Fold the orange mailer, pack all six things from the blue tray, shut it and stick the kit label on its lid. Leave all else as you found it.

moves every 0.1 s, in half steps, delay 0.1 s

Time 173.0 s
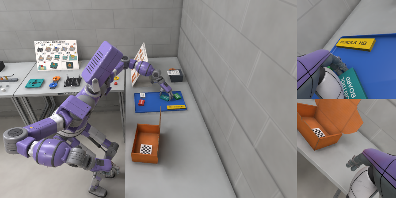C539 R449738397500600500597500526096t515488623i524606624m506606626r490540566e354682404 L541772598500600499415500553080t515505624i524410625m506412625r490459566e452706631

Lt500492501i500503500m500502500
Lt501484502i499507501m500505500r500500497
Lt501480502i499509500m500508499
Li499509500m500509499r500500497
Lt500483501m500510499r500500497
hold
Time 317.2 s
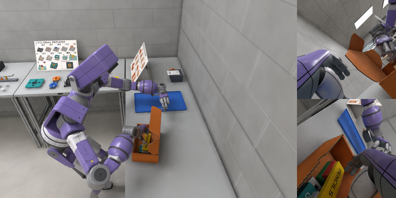C539 R500756470550587500507495600073t515503625i524590625m506591625r490540566e445717379 L533743526519556419506582557052t515487625i523420625m507420626r490459566e458726578

R500528500e486528507 L500502500500500500500
R500516500e491518503
Re494508502
Rt503501500
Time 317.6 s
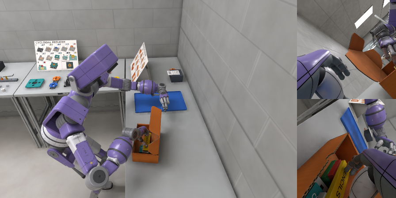C539 R500759470551586500507496600074t512502624i523590625m506591625r490540566e443720380 L533743526519555419506582557052t515487625i523420625m507420626r490459566e458726578

hold
Rt505502500i501501500
hold
Rt506502501 L499500496
L492500479
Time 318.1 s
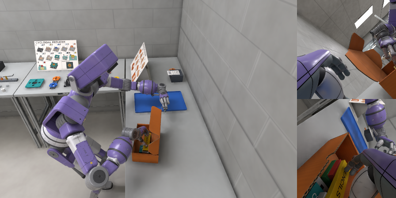C539 R500759470551586500507496600074t512502624i523591625m506591625r490540566e443720380 L533743526519555419506582557052t515487625i523420625m507420626r490459566e458726578

Rt506502501 L484500463
Rt506502501 L471502457500498500500
Rt507502500 L462502465500494500500
L452502479498490501500
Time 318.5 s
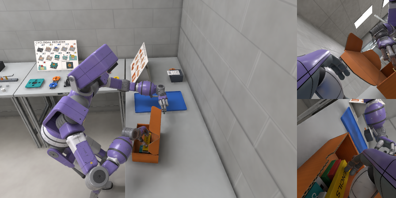C539 R500759470551586500507496600074t513503624i524591625m506591625r490540566e443720380 L529743519519556419505582558052t515487625i523420625m507420626r490459566e451730581

Rt507502500 L449502489498486501500e428522525
Rt507502501 L450502486500484500500e425520523
Rt508503501 L451500478504482500500
L455498465511478502500i501499501
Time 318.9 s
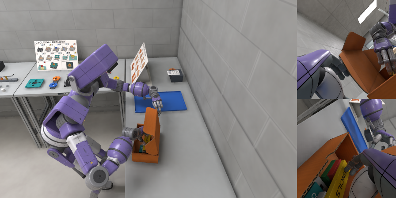C539 R500759470551586500507496600074t514502624i524591625m506591625r490540566e443720380 L519743516528556422499582558052t515487625i523421625m507420626r490459566e437733586

Ri501500501 L458496456520474501500
Rt508503501 L466494449525472504500i502498501
L475492445525472504500i502497501
L488494449518476504500i502496500
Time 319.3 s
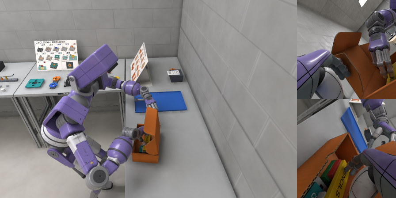C539 R500759470551586500507496600074t514502624i524591626m506591625r490540566e443720380 L512743508540567437485572567051t515487625i523422626m507420626r490459566e430724595

Rt505504501i500502500m500498500 L495494457511482502500
Rt502512500i500497500m500494500r500500498 L498496473
Rt502523499i499492500m500489499r500500497 L503498490i500497500
Rt503531497i499487500m500487498 L514504514497506499500m500498500
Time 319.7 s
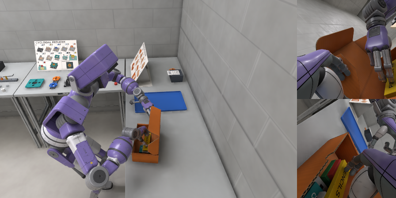C539 R500759470551586500507496600070t513504625i524591626m506587625r490540565e443720380 L510742501545572446476567570052t515487625i525419626m506421625r490459566e435716598

Rt504522498i499488500m500493499r500500497 L526506542490512497500i500499500m500497500
Rt504504500i500496500m500501500r500500497 L537508572484520497500m500499500e476570464
Rt502489502i501500500m500507501 L546508590480526497500i500500499e500556460
Rt502485502i501503500m500508501r500500497 L545506586479526495500e527538462
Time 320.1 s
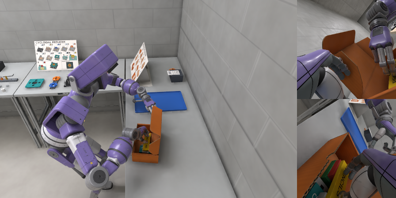C539 R500759471551586501507495600038t514528623i522582626m506580624r490540561e443721380 L515743511540567437485573567054t515487625i525418626m506419625r490459566e431728592

Rt502483502i501505500m500506501 L538504573482522496500i499501500
Rt502484501i501505499m500504500r500501498 L522502543489512498500
Rt503485501m500503500r500502499 L510500515
Rt503487501i500503500r500501501 Li500501500
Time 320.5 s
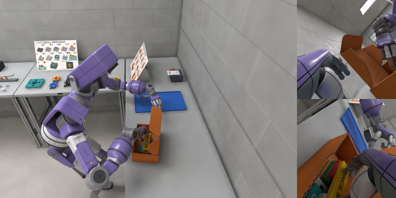C539 R500759471551586501507495600054t511518624i523587626m506587625r490541558e443721380 L521743523533558425494580560053t515487625i524419625m506419625r490459566e436731588

Ri500502500m500502500r500500503 L502500499502500499500
R500504496t504491500i500502500 L503496501501500504500t500504500i500497500m500497500
R500482496r500499503 L509482501497500520500t500509500i500491500m500491500
R500458496t504493500m500501500 L514468503495498538500t500510500i500490500m500490500
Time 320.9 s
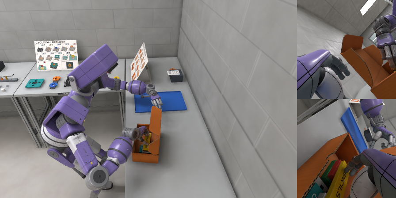C539 R500759470550586500507496600065t511510624i523589625m506589625r490541561e443720380 L521743523531559426493580560056t515488625i524418625m506418625r490459566e437730588

R501436491503498501500t502496500r500499505 L519456506493498551500m500493500
R496434478506496500500t501497500i500501500m500501500 L522452507491498557500
R491446452511494502500e464448449 L521452505490498555500e533456515
R486458426518490502500e435436433 L518456504493498550500
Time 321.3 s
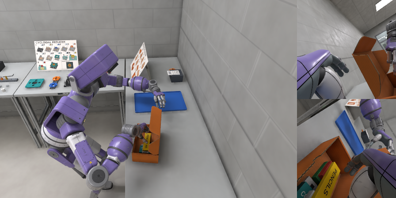C539 R499747467550586504505493600071t515504624i523590625m506590625r490540566e441713374 L525734523510562422463575555073t515497625i524409625m506409625r490459566e444722591

R480474405522488502500e405438428 L512468504494498536500
R478486393527488503500e389458441 L508482504496498525500
R479492386529488504500e389474458 L504490500499500513500
R480492382529486502500e400480473 L502496499500500504500
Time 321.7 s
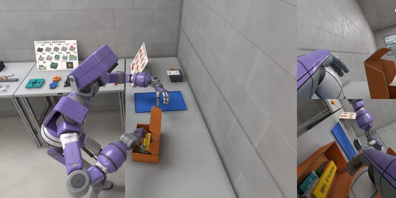C539 R495742448547585522497477597072t515503624i523590625m506590625r490540566e420703362 L527728524496560420446565552073t515497625i524409625m506409625r490459566e447717592

R479492375531484503500 L502500499
R479492374534486505500
R489488385535490508500
R503488405533498515500
